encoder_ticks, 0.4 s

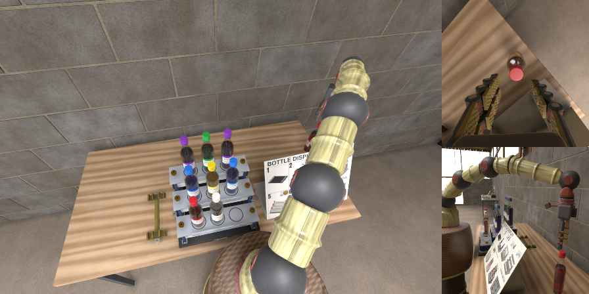R joints 59 52 11 42 0 76 -2, 445 -697 1013, -1 1 -100, -85 -53 0, 54. Torso joints 229. Base. Camera 44 142 1717, 55 -31 -78, -50 -87 0
2723,2645,2169,2521,2049,2908,2030,54,229,0,0,2048

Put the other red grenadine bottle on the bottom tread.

2727,2674,2159,2495,2049,2904,2033,54,229,0,0,2048
